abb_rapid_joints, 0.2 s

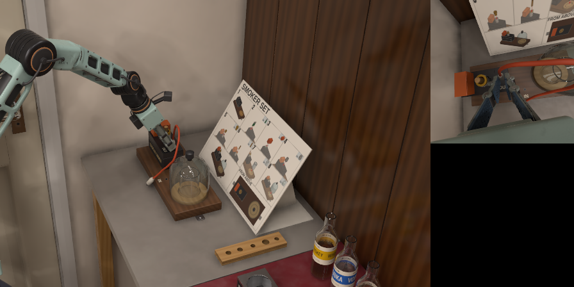R joints -21 38 5 92 -28 25 41, 651 244 119, 48 6 -88, 12 -99 -1, 14. Torso joints 324. Base. Camera 107 -1345 1261, 33 76 -56, 92 -38 3
MoveAbsJ [-21.0,37.7,5.3,92.3,-27.8,24.8,40.5], vmax, fine, tool0;
g_MoveTo 13.5;
Set_torso [323.7];
Set_base [0.0,0.0,0.0];

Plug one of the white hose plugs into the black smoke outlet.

MoveAbsJ [-21.7,37.5,4.8,92.2,-28.2,24.9,41.0], vmax, fine, tool0;
g_MoveTo 23.7;
Set_base [0.2,0.0,0.0];
